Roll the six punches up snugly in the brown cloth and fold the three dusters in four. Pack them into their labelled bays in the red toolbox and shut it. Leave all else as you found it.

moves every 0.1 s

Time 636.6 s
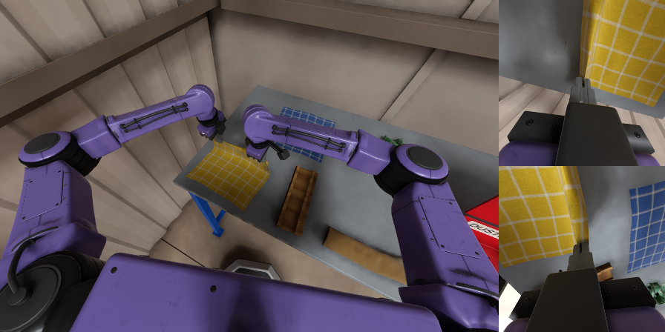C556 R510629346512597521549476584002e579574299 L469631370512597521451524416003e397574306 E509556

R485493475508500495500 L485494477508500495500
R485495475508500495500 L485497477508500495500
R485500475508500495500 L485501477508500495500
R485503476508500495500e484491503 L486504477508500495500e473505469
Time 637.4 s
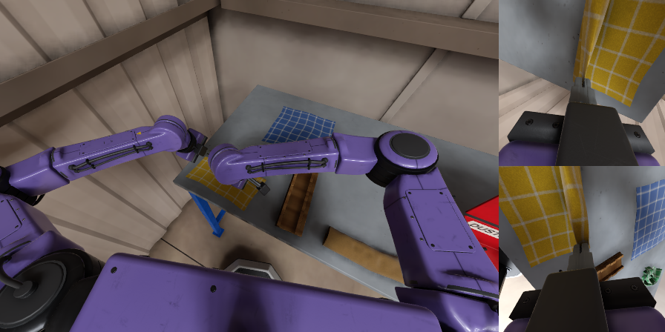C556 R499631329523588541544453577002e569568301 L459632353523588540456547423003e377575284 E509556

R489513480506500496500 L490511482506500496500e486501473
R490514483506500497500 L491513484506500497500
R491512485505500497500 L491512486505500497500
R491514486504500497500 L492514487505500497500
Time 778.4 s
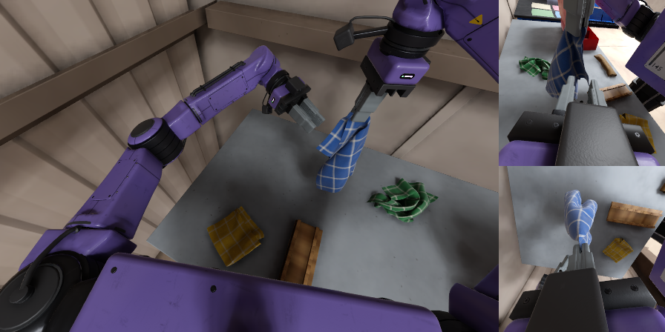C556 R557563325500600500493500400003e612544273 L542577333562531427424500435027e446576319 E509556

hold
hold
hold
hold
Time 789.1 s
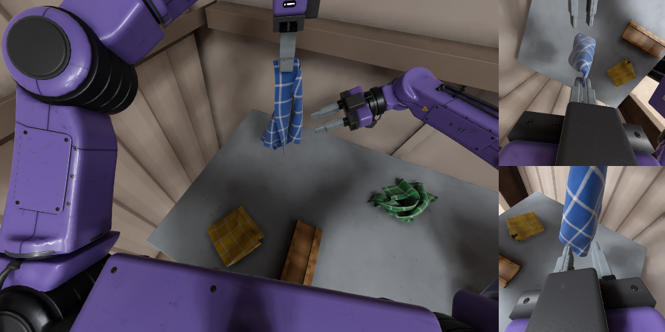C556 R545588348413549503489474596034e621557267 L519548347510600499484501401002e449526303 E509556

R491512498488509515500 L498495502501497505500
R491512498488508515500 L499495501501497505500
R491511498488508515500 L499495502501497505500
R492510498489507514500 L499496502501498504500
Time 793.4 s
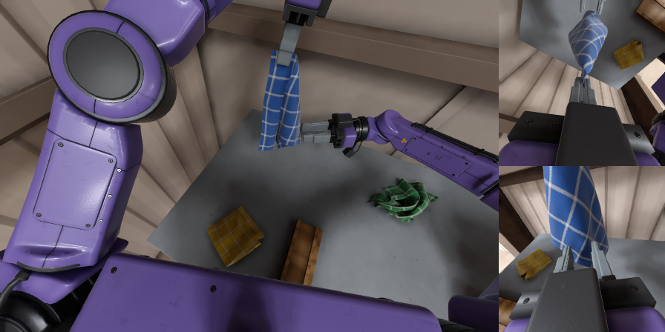C556 R539595346403521511511499599034e624568264 L516546349483599504485502401002e467525296 E509556

L495500501504504514500e520504490
L496500501503502510500e514504495
Le506502498
L499500500500500501500
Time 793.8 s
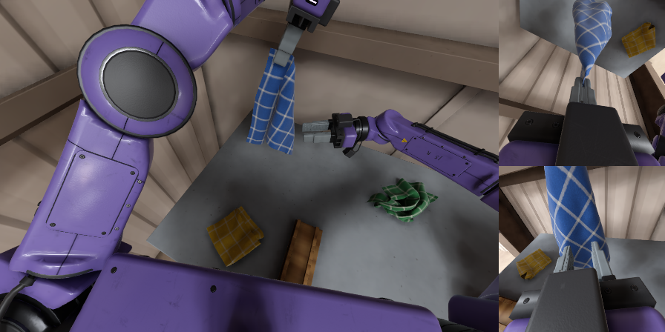C556 R539595346403521511511499599034e624568264 L515546349471595509481503402002e472526294 E509556

hold
hold
hold
hold
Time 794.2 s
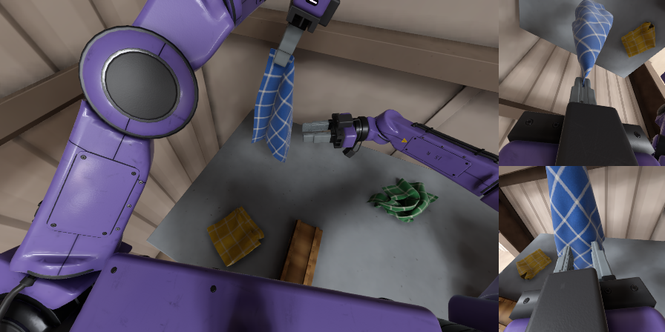C556 R539595346403521511511499599034e624568264 L515546349471595509481503402002e473526294 E509556

hold
hold
hold
hold
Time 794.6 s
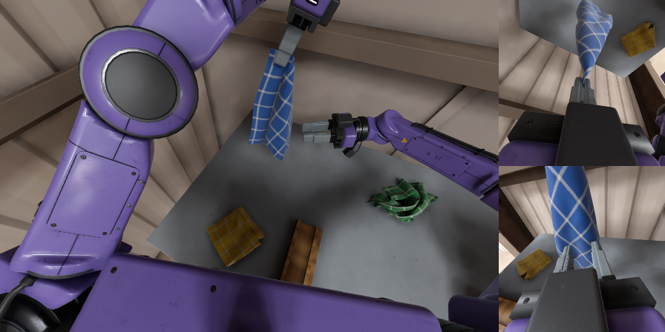C556 R539595346403521511511499599034e624568264 L515546349471595509481503402002e473526294 E509556

hold
hold
hold
hold
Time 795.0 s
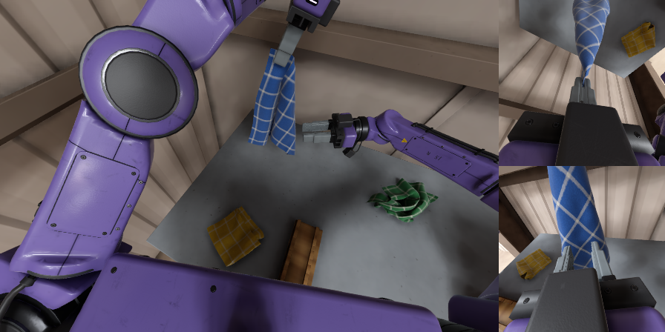C556 R539595346403521511511499599034e624568264 L515546349471595509481503402002e473526294 E509556

hold
hold
hold
hold
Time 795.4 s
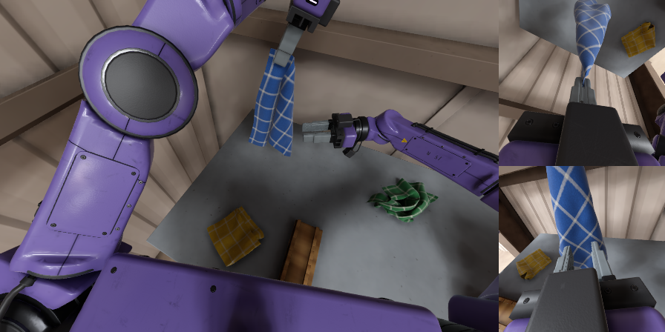C556 R539595346403521511511499599034e624568264 L515546349471595509481503402002e473526294 E509556

hold
hold
hold
hold
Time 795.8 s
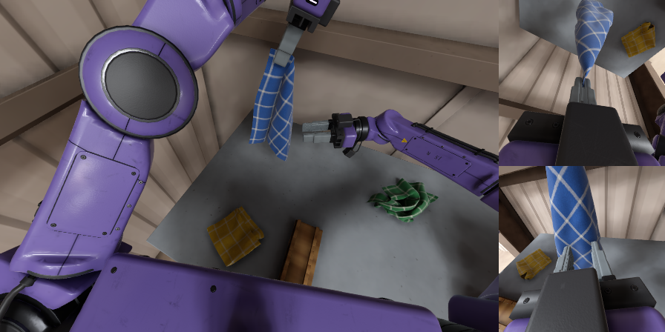C556 R539595346403521511511499599034e624568264 L515546349471595509481503402002e473526294 E509556

hold
hold
hold
hold
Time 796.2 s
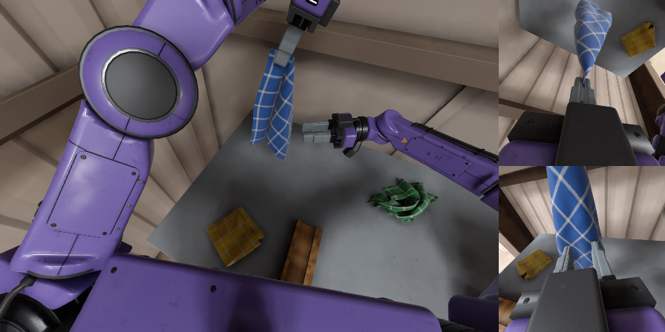C556 R539595346403521511511499599034e624568264 L515546349471595509481503402002e473526294 E509556

hold
hold
hold
hold
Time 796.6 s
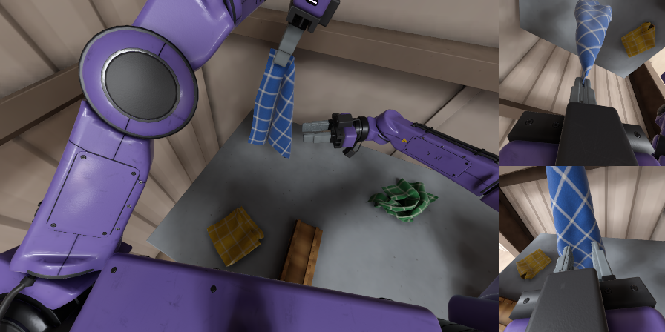C556 R539595346403521511511499599034e624568264 L515546349471595509481503402002e473526294 E509556

hold
hold
hold
hold
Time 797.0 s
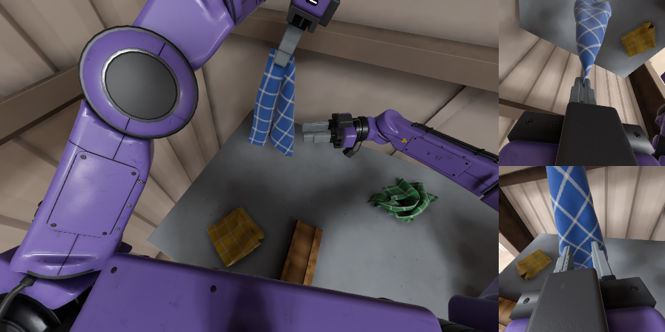C556 R539595346403521511511499599034e624568264 L515546349471595509481503402002e473526294 E509556

hold
hold
hold
hold
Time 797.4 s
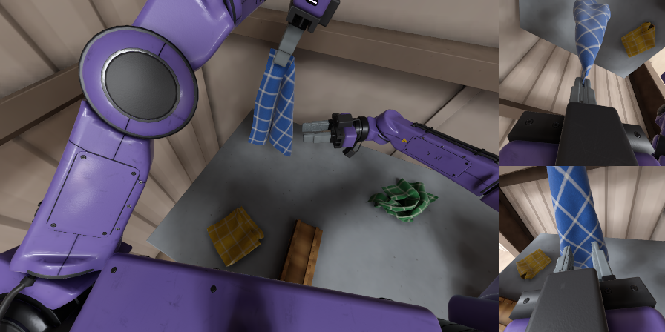C556 R539595346403521511511499599034e624568264 L515546349471595509481503402002e473526294 E509556

hold
hold
hold
hold
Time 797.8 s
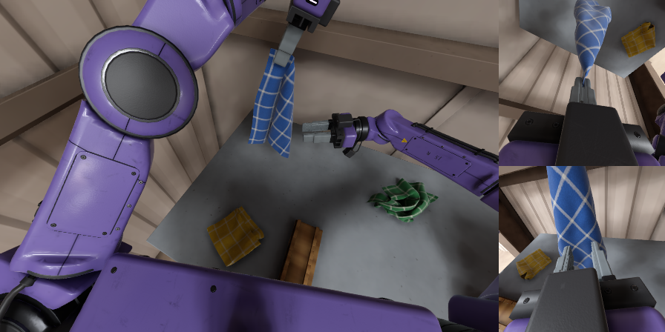C556 R539595346403521511511499599034e624568264 L515546349471595509481503402002e473526294 E509556

hold
hold
hold
hold
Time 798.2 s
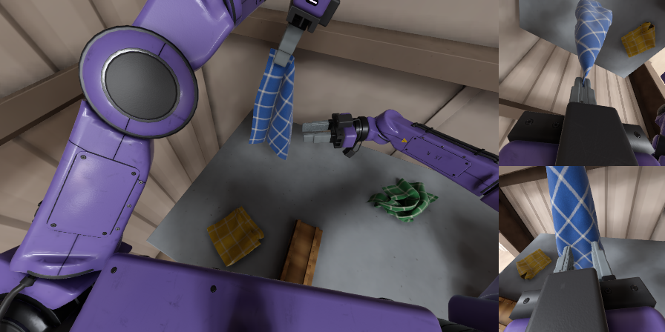C556 R539595346403521511511499599034e624568264 L515546349471595509481503402002e473526294 E509556

hold
hold
hold
hold
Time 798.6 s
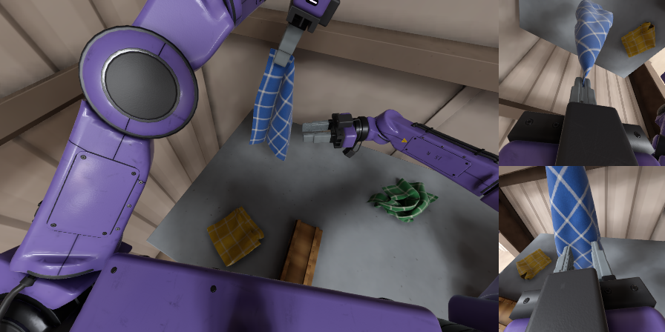C556 R539595346403521511511499599034e624568264 L515546349471595509481503402002e473526294 E509556

hold
hold
hold
hold
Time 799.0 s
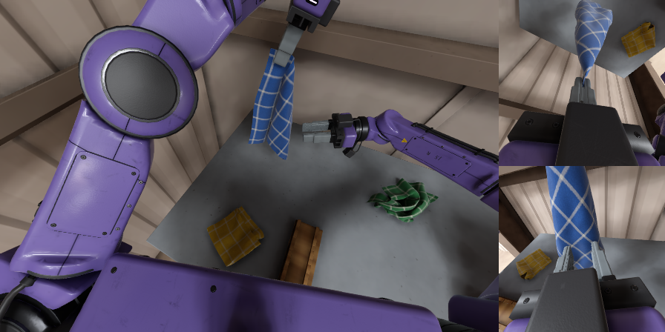C556 R539595346403521511511499599034e624568264 L515546349471595509481503402002e473526294 E509556

hold
hold
hold
hold
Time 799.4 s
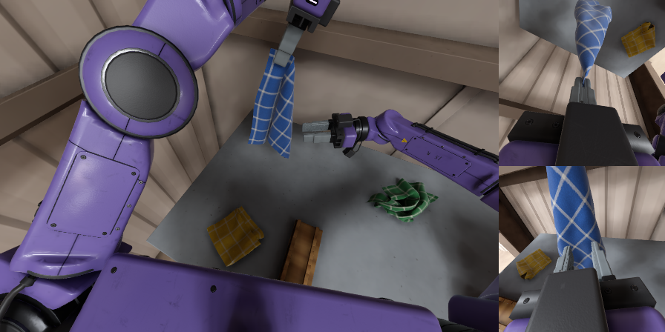C556 R539595346403521511511499599034e624568264 L515546349471595509481503402002e473526294 E509556

hold
hold
hold
hold
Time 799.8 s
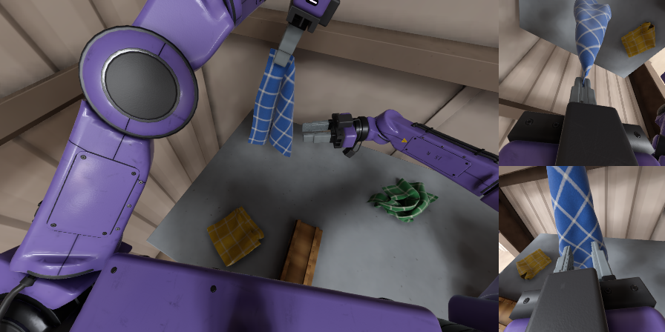C556 R539595346403521511511499599034e624568264 L515546349471595509481503402002e473526294 E509556

hold
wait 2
L499500500500502500500
L499499500500504500500
L500499500500507500500e492495498
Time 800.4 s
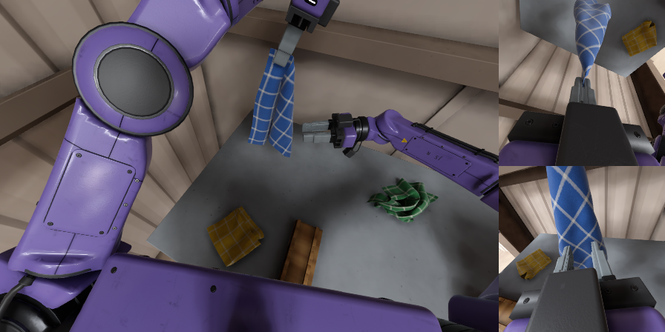C556 R539595346403521511511499599034e624568264 L515546349471595509478503402002e472525294 E509556

L499500500500510500500
L499501500500514500500e485489498
L499501500500517500500
L499500500500520500500
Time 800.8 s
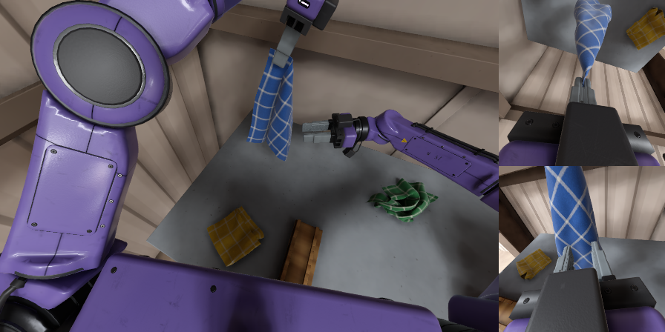C556 R539595346403521511511499599034e624568264 L515546349473595515460503408002e467522294 E509556

L499500500500521499500
L499500500500521499500
L499500500500521500500
L500500500500521500500
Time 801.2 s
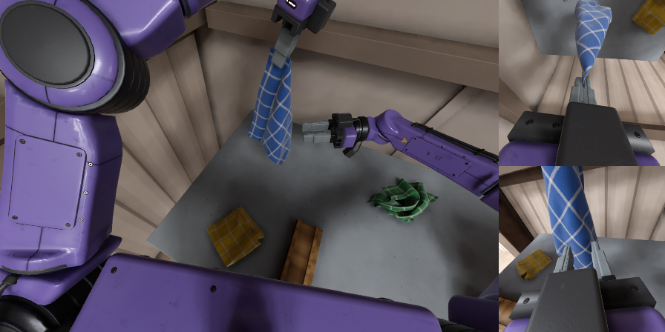C556 R539595346403521511511499599034e624568264 L514546349478595521440503420002e459520296 E509556

L500500500500521500500
L500501500500521500500e481506511
L499501500500521500500
L499501500500521500500
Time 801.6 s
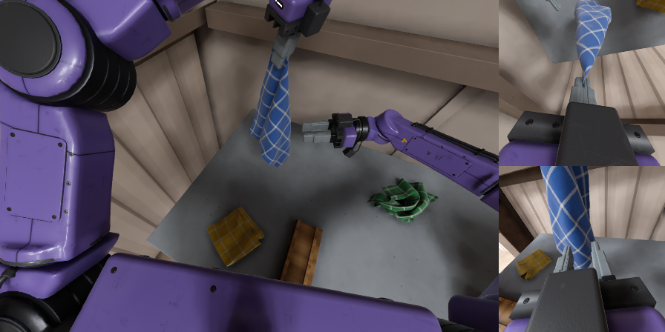C556 R539595346403521511511499599034e624568264 L514546349485595527418503442002e453522299 E509556

L500500500500521500500
L500500500500521500500
L500501500500521500500
L500501501500521500500
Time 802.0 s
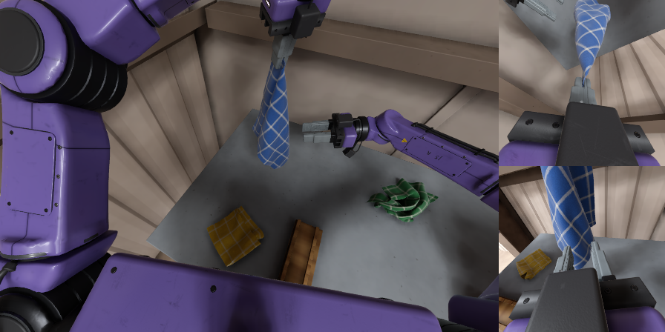C556 R539595346403521511511499599034e624568264 L514547350492595530406503466002e447524303 E509556

L500501501500521500500e489513512
L500500500500521500500
L500501500500521500500
L500501500500521500500
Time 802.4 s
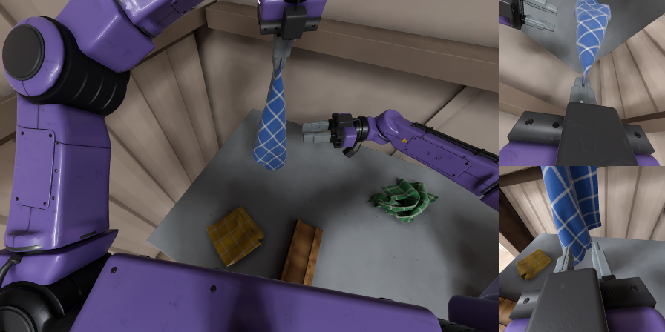C556 R539595346403521511511499599034e624568264 L515547350500595531400503493002e443529306 E509556

L500501500500521500500
L500500500500521500500
L499501500500521500500e494515509
L499501500500521500500
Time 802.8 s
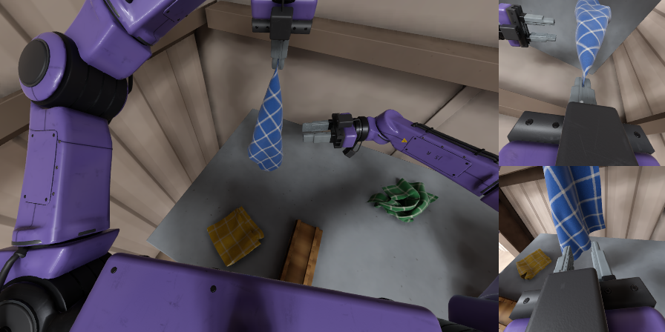C556 R539595346403521511511499599034e624568264 L515547350508595530401503517002e440533309 E509556

L499501500500521500500
L500500500500521500500
L499500500500521500500
L499501500500520500500e498514507
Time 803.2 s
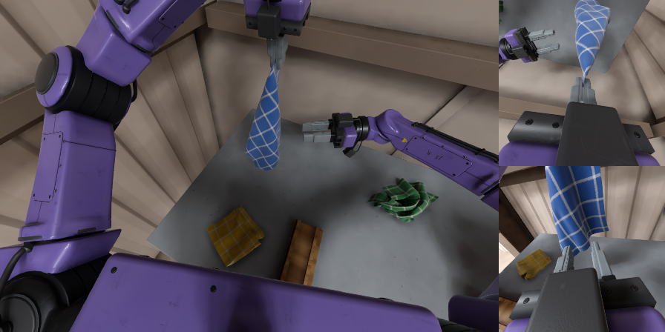C556 R539595346403521511511499599034e624568264 L514547350516595526411503546002e438538312 E509556

L499501500500519500500
L500501500500517500500
L500500500500514500500
L500500500500510500500
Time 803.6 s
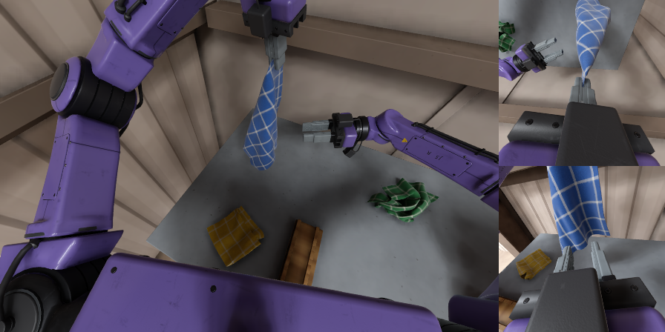C556 R539595346403521511511499599034e624568264 L514547350522595522422503563002e437542314 E509556

L499500499500506500500
L499500499500503500500
hold
L500500500
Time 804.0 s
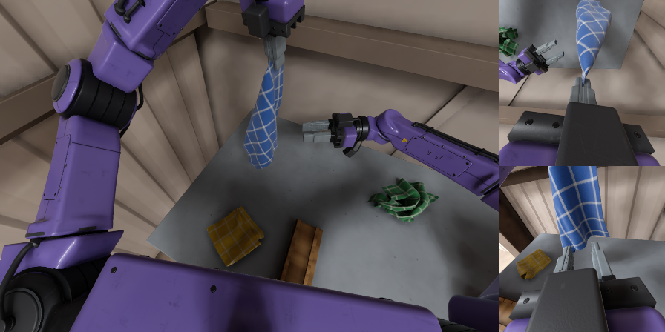C556 R539595346403521511511499599034e624568264 L514547350522595522425503566002e437543314 E509556

hold
hold
hold
hold
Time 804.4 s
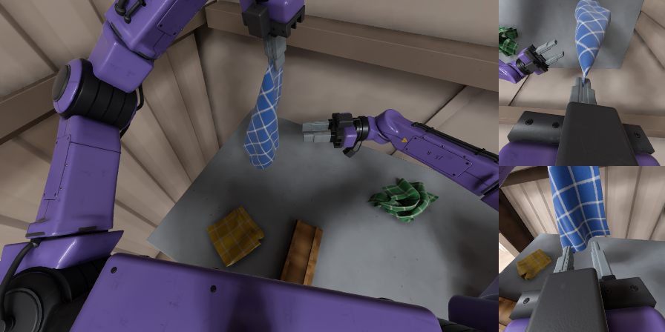C556 R539595346403521511511499599034e624568264 L514547350522595522425503566002e437543314 E509556

hold
hold
hold
hold
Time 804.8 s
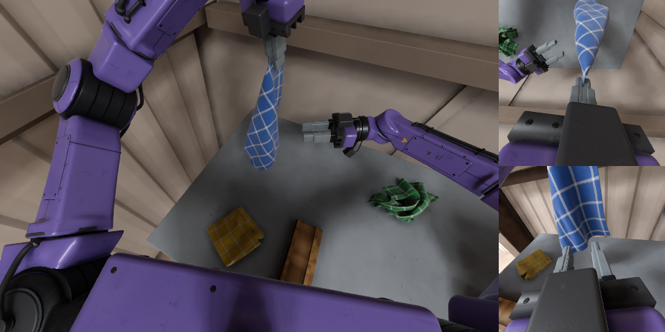C556 R539595346403521511511499599034e624568264 L514547350522595522425503566002e437543314 E509556

hold
hold
hold
hold
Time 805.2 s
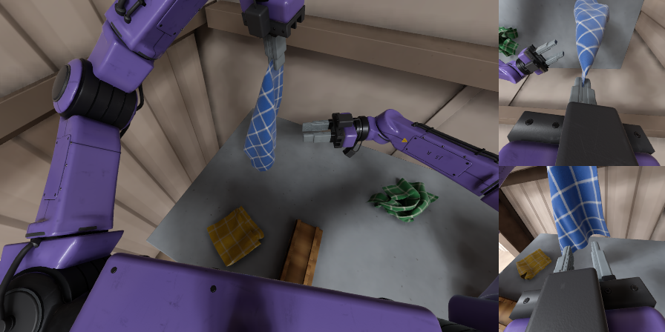C556 R539595346403521511511499599034e624568264 L514547350522595522425503566002e437543314 E509556

hold
hold
hold
hold
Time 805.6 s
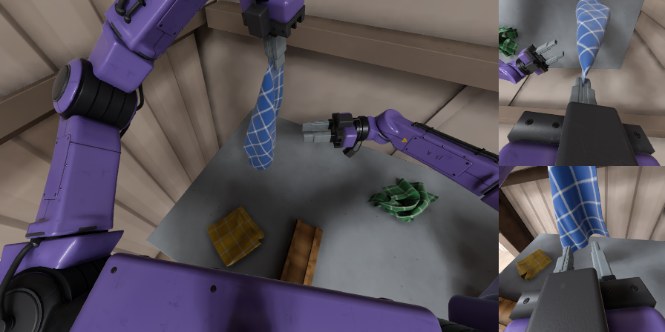C556 R539595346403521511511499599034e624568264 L514547350522595522425503566002e437543314 E509556

hold
hold
hold
hold
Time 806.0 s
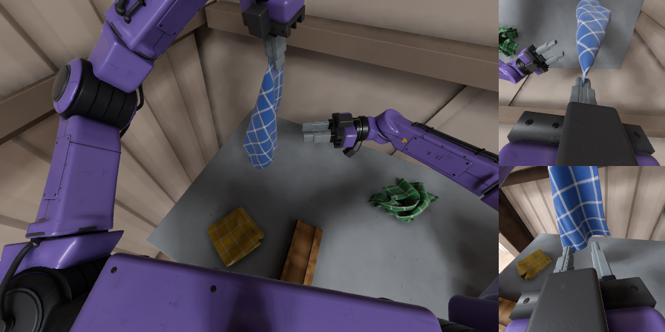C556 R539595346403521511511499599034e624568264 L514547350522595522425503566002e437543314 E509556

hold
hold
hold
hold
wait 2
